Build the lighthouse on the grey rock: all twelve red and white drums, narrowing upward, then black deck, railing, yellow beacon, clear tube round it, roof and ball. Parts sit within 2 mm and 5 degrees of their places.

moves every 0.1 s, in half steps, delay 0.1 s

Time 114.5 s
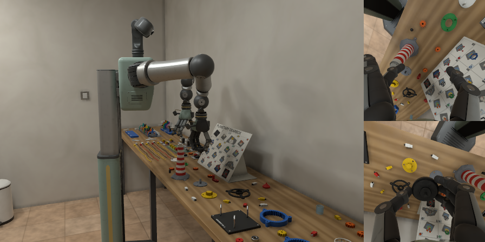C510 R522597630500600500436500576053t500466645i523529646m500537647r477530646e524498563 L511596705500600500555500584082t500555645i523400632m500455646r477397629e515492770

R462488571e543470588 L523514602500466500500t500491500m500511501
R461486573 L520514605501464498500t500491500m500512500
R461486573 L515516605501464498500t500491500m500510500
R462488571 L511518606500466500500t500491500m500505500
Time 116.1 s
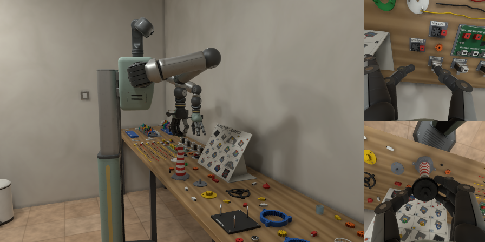C510 R499590677500600500435500576053t500466645i523529646m500537647r477530646e535487621 L529614794499600500457500590041t500530645i523400632m500472646r477402633e468507810

L543540588501466498500
L542540585503466499500r500495495
L541540581503466499500
L539540575501466498500r500494495e565530468
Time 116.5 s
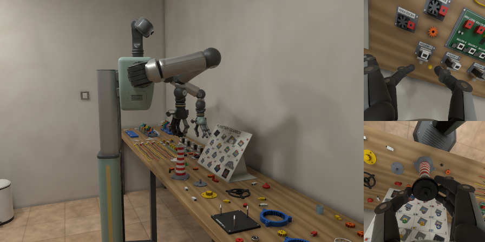C510 R499590677500600500435500576053t500466645i523529646m500537647r477530646e535487621 L540625816500600500432500574041t500530645i523400632m500472646r477403634e478512806

L530530558501474498500
L524518540503482499500r500497497
L508510518503490499500r500498498
L501500504
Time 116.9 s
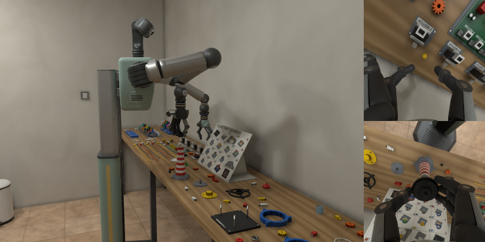C510 R499590676500600500435500576053t500466645i523529646m500537647r477530646e535487621 L545630825500600500422500563041t500530645i523400632m500472646r477399630e487517801

hold
L497496497500500500500
hold
L499498497
